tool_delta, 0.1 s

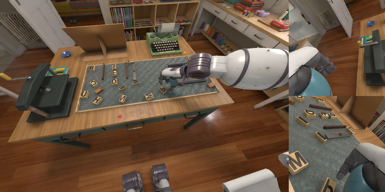R 139 492 397, 0 100 0, -65 0 76, 33, tips 21 21 153, 22 95 155, 9 54 93. L -598 167 15, 0 100 0, 67 0 -75, 119, tips 22 14 152, 30 -130 154, 6 -130 154. Base. Camera 562, 0 84 54, 100 0 0

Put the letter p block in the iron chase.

R504505506500500500501t500500500i500501500m500500500 L500500500 B500500500
